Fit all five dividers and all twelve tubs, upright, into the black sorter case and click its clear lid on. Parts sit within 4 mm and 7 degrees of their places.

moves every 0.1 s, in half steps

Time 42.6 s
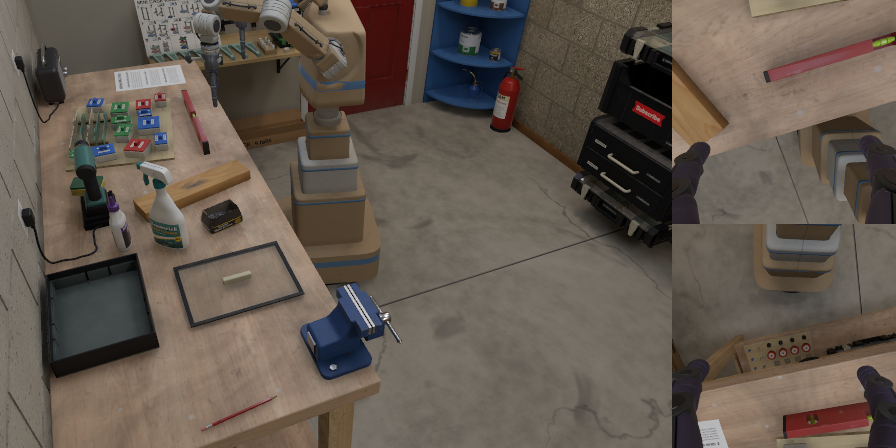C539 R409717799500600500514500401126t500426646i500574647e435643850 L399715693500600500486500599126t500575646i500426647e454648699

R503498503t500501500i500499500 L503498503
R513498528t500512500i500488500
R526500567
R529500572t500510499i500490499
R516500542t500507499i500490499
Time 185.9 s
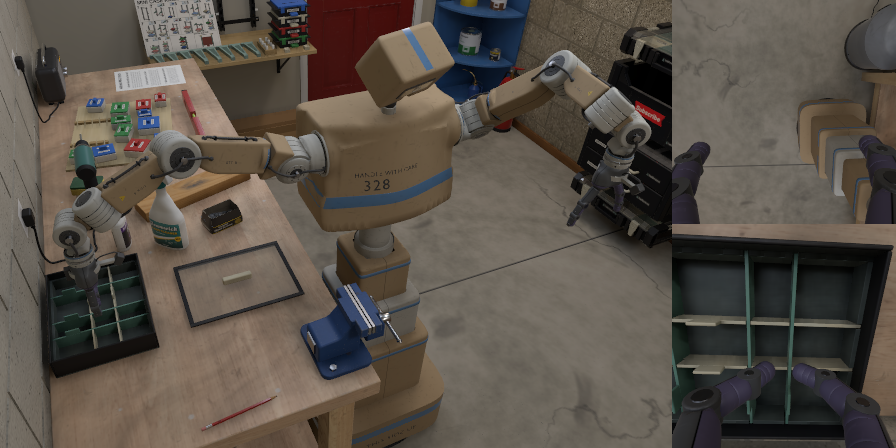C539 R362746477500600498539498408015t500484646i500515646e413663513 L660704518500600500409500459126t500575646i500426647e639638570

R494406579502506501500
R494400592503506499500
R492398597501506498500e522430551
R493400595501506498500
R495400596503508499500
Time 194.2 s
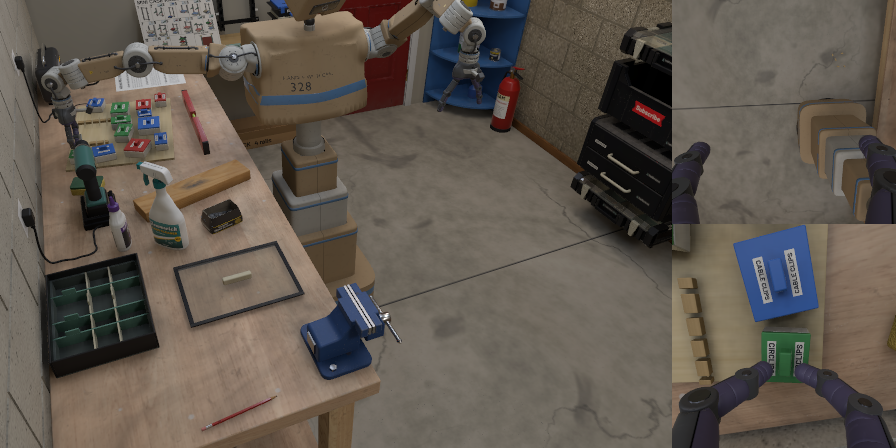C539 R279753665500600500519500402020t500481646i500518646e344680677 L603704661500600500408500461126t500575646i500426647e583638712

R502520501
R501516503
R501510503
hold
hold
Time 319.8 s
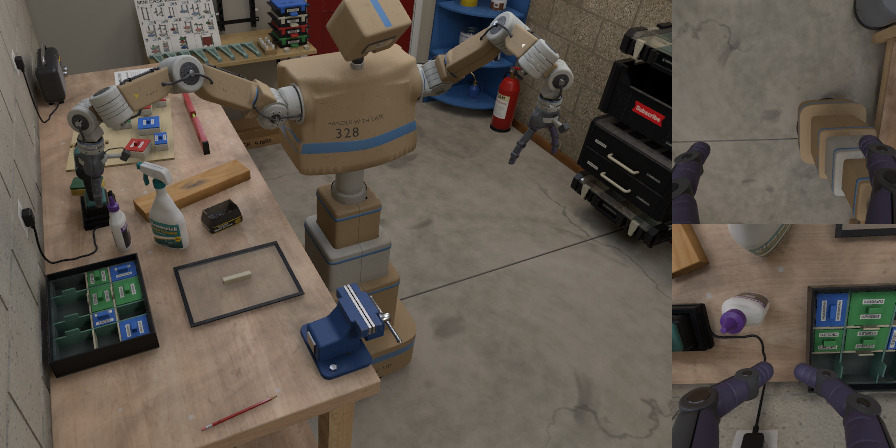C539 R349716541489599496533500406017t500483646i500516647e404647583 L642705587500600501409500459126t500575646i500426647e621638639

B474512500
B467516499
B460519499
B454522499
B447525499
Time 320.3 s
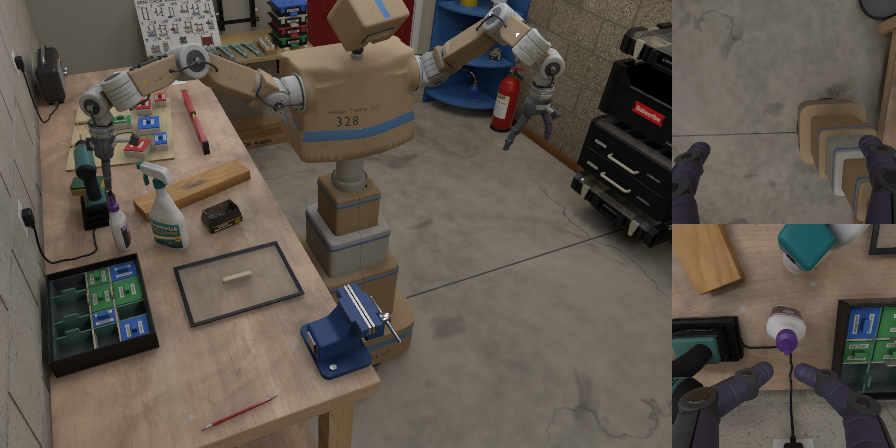C539 R349716561489599496533500406017t500483646i500516647e404647603 L642705607500600500409500459126t500575646i500426647e622637659

B443527499
B438529499
B435531499
B434532499
B431533499
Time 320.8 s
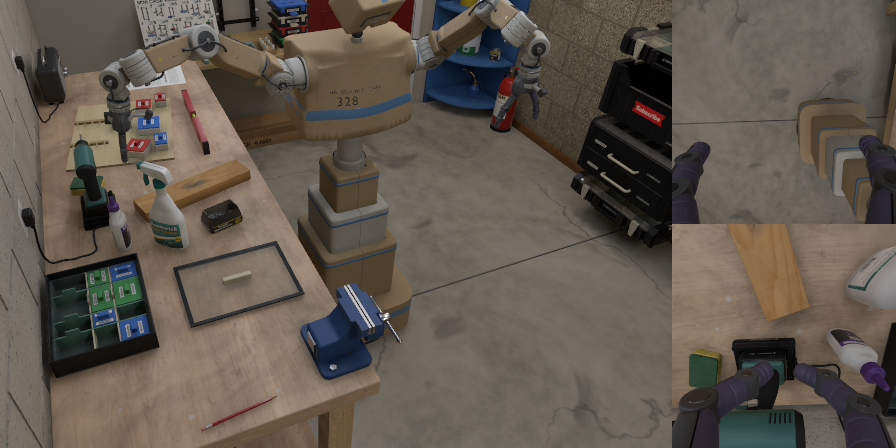C539 R350716597489599496532500405017t500483646i500516647e405647638 L643705641500600500409500460126t500575646i500426647e623638693

B432532499
B433532499
B433532499
B435531499
B440529499
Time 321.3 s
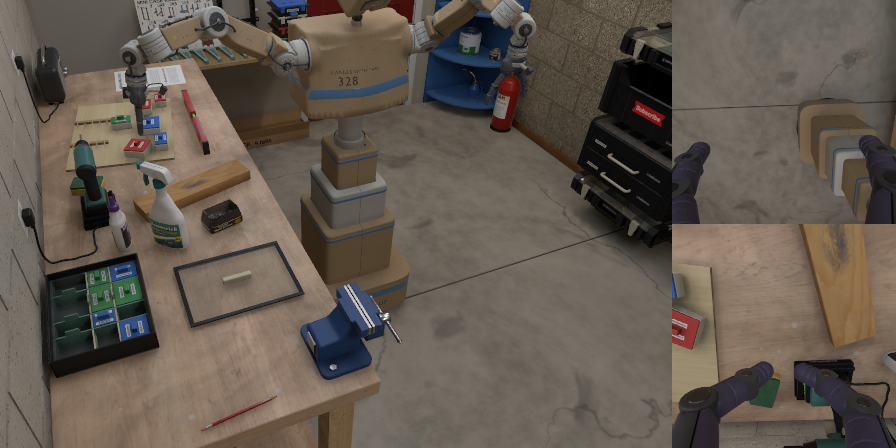C539 R351716635489599496532500405017t500483646i500516647e406648676 L644704679500600500408500460126t500575646i500426647e623638730

B443528499
B448525499
B453522499
B460519499
B468515499
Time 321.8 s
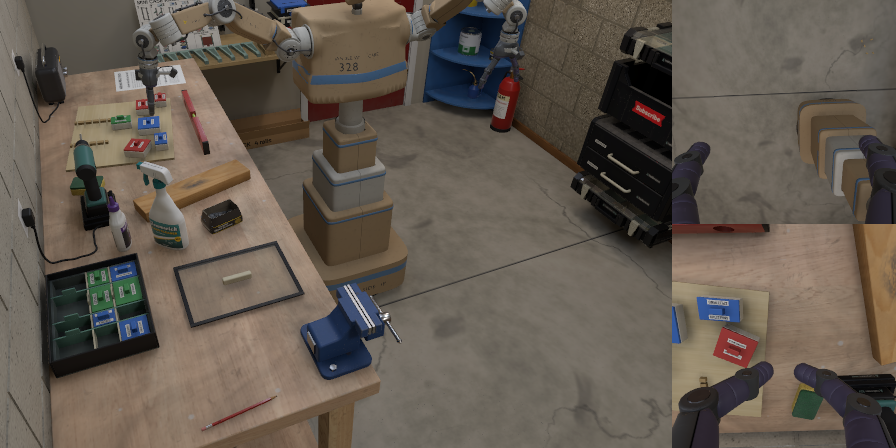C539 R351716664489599496532500405017t500483646i500516647e406648704 L644704707500600500408500460126t500575646i500426647e624638757

B475512499
B482509500
B490505500
hold
hold
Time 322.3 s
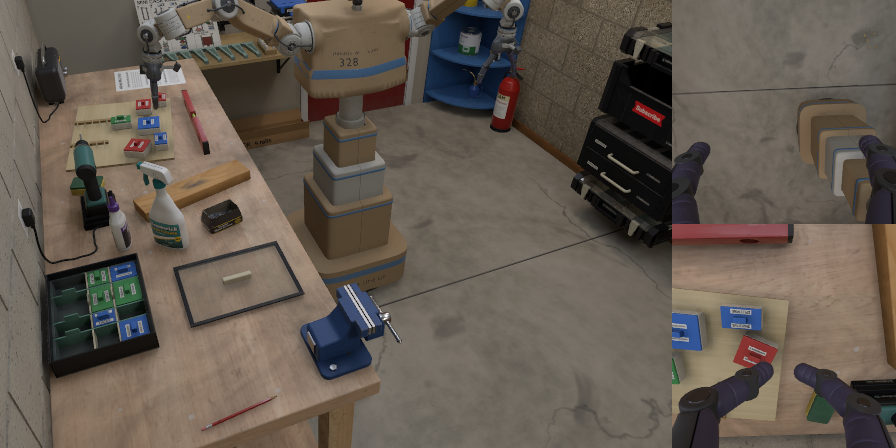C539 R352716673489599496532500405017t500483646i500516647e407648713 L645705715500600500408500460126t500575646i500426647e624638766

hold
hold
hold
hold
hold
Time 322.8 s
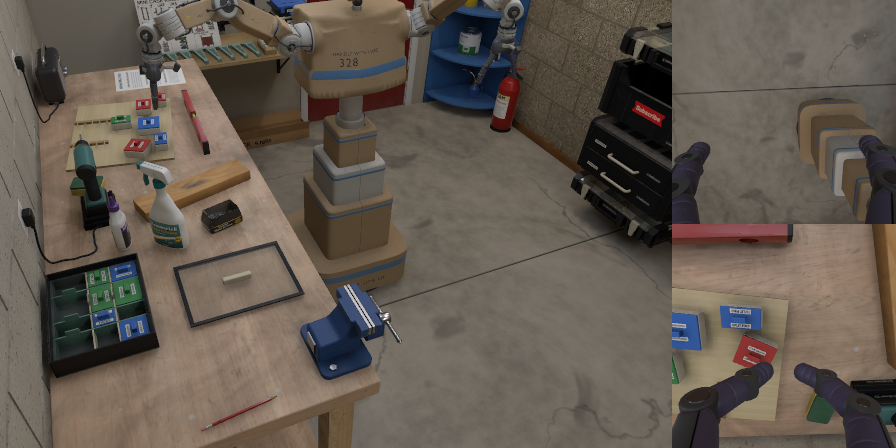C539 R352716673489599496532500405017t500483646i500516647e407647713 L645704715500600500408500460126t500575646i500426647e625638766

hold
R496504516t500491500i500510500
R489514530499500502500
R478526549499502504500t500493500
R470536564499502504500
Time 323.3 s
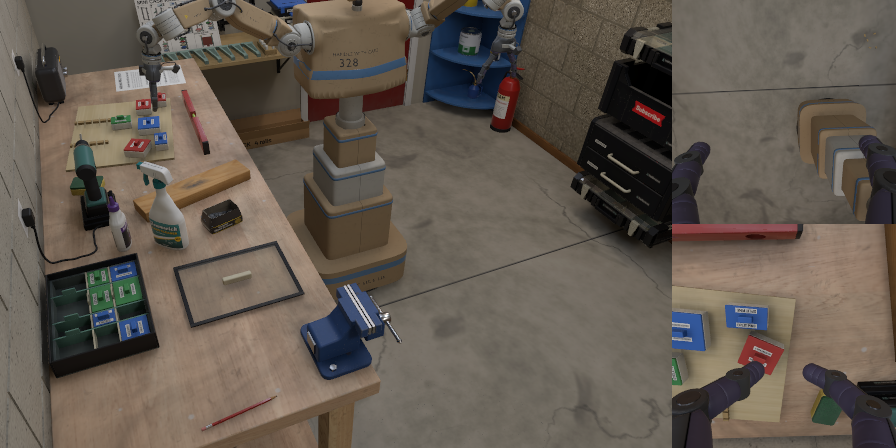C539 R349719678487599496531500405034t500474646i500525647e404648718 L645705715500600500408500460126t500575646i500426647e625638766

R463550582498504506500
R458558591499504508500
R455564601499504508500
R452562602499502508500
R452562602499504508500
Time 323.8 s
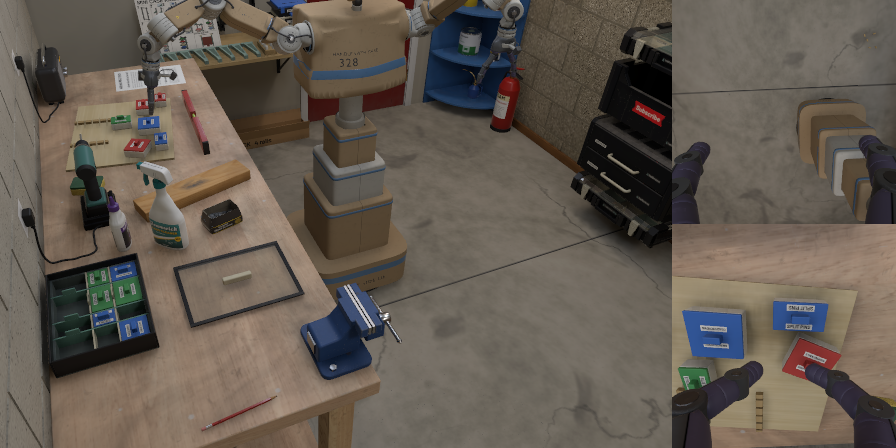C539 R337735700482598494529499404036t500473646i500526647e394653738 L645705715500600500408500460126t500575646i500426647e625638766

R453562600500504506500
R459556587500504506500
R467546573500502506500
R476534553
R485524535499502504500
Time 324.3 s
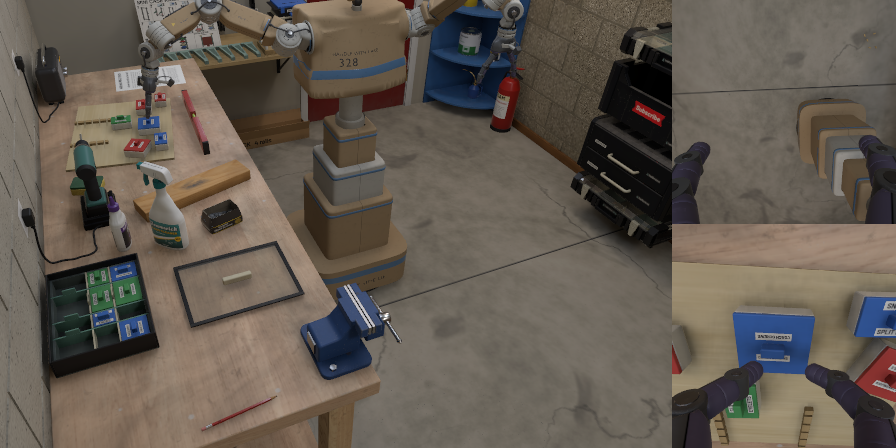C539 R327749720478597494527500404036t500473646i500526647e389661750 L645705715500600500408500460126t500575646i500426647e625638766

R494512517
hold
hold
R501496503
R501500503
R501512503
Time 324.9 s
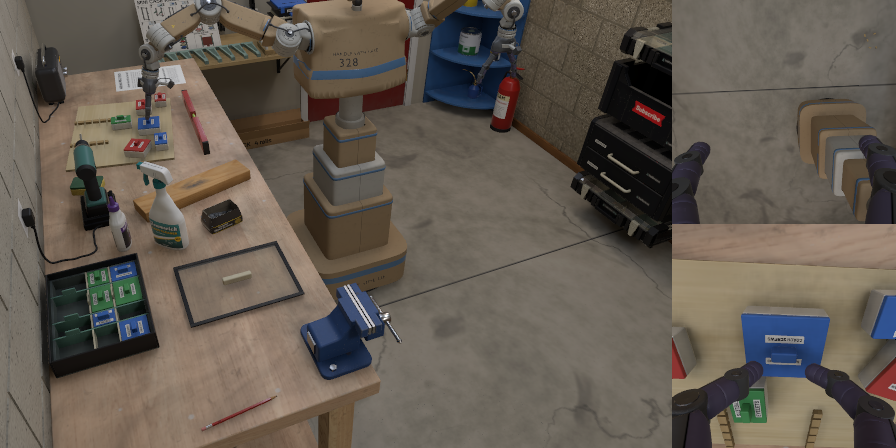C539 R326751722477597494526500403036t500473646i500526647e389662751 L645705715500600500408500460126t500575646i500426647e625638766

R499524502
R499526502
R502520501
R503510503
hold
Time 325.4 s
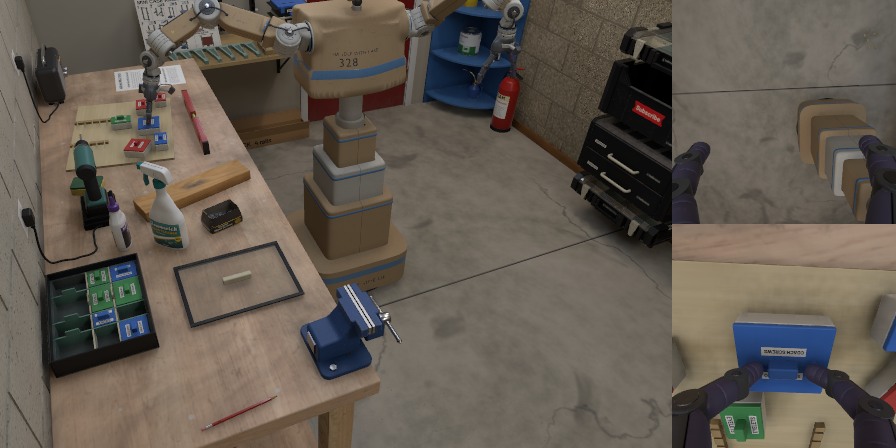C539 R326757722477597493526500403036t500473646i500526646e388665751 L645705715500600500408500460126t500575646i500426647e625638766

hold
hold
Rt500505500i500495500
hold
hold
Rt500504500i500495500
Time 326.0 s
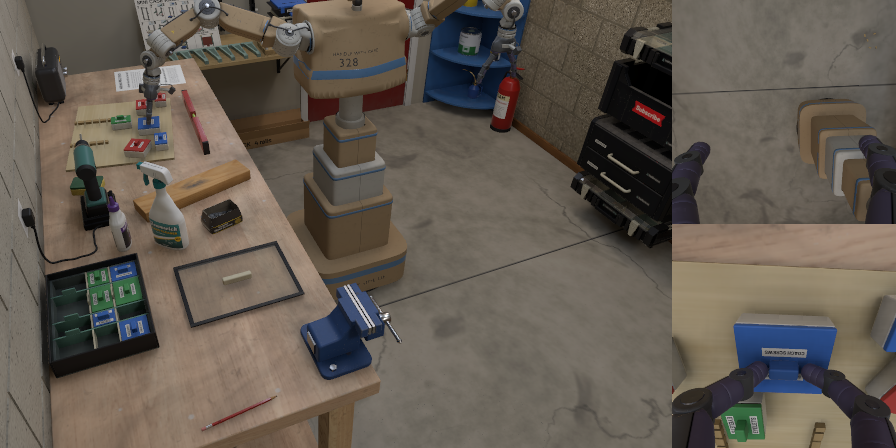C539 R326757722477597494526500403028t500478646i500522646e388665751 L645705715500600500408500460126t500575646i500426647e625638766

Rt500504500i500495500
Rt500504500
Rt500501500i500499500
Rt500509497i500486495
Rt500518492i500474488
Rt500523489i500467483
R501496503
R501482503t500517493i500475489
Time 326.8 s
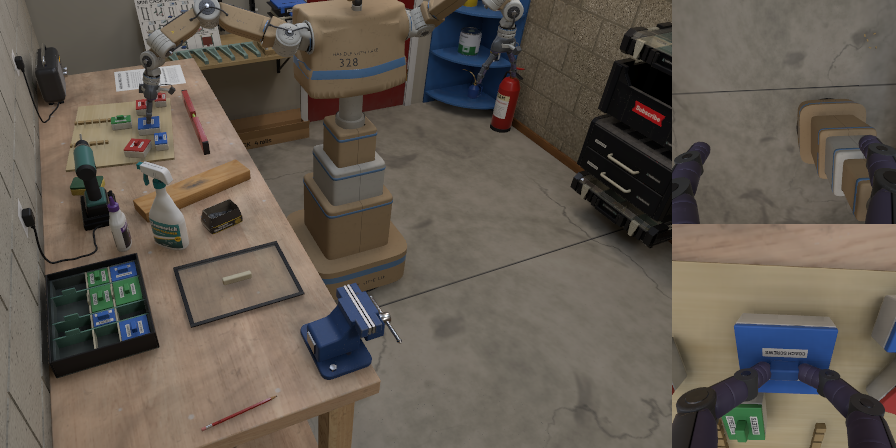C539 R326757722477597494526500403020t500482645i500518646e388666751 L645705715500600500408500460126t500575646i500426647e625638766

R499466502t500510496i500484494
R501440503t500511496
R501418503t500510497i500485495
R501396503t500513496i500481493
R501384503t500515494i500478491
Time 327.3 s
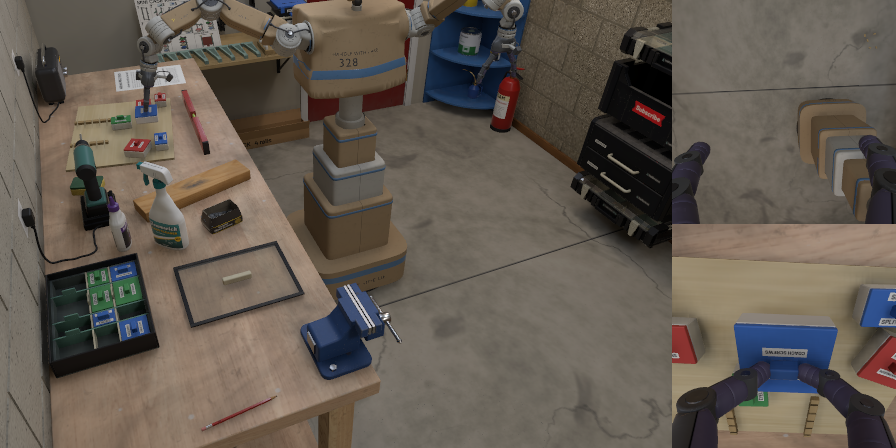C539 R326741722476597494526500403021t500481646i500519646e391657751 L645705715500600500408500460126t500575646i500426647e625638766

R501374503t500518493i500475489
R500374506t500520491i500472486
R498388516500498500500t500522490i500469484
R496404533t500522489i500467483
R493408553500494500500
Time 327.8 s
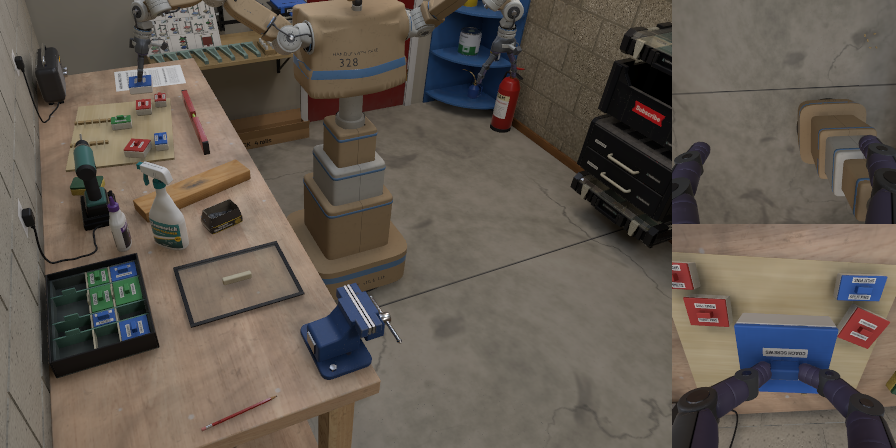C539 R325713724476597494527500404020t500482645i500518646e398645746 L645705715500600500408500460126t500575646i500426647e625638766

R492408567500492500500
R493414570500492500500e510486495
R495428560500494500500e504494495
R496446545500496500500e499502496
R497462531500496500500e497506497
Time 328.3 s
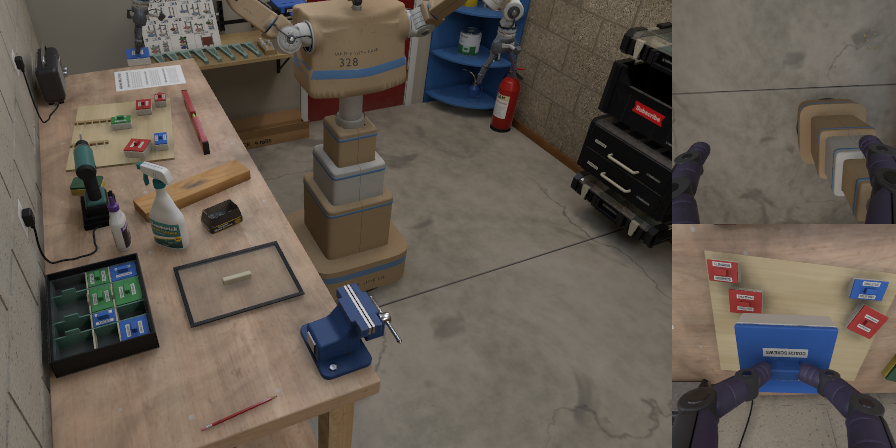C539 R323694739477597492532500405019t500482645i500518646e400642745 L645705715500600500408500460126t500575646i500426647e625638766

R499480519e496504499
R501490509e498502499
Re498502499
hold
hold
